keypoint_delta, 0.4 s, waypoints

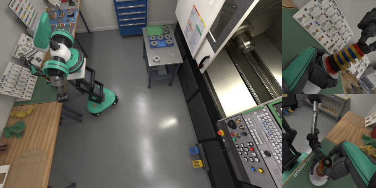R -1203 1152 819, 32 94 10, 28 1 -96, 16, tips 15 25 124, 16 70 125, 6 44 73, -10 40 64, -21 40 58. L -1205 1275 831, -43 3 90, 90 -9 43, 64, tips 14 -10 124, 21 -88 125, 4 -90 125, -13 -92 121, -28 -91 108. Base. Camera 1361, -2 90 43, 100 2 0

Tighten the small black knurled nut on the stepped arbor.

R504501535514500416472499450t502515496i502483495m500500496r500500497l501500497 L499500499487501494514500506t503483499i500506500m500503500r500503500l502498499
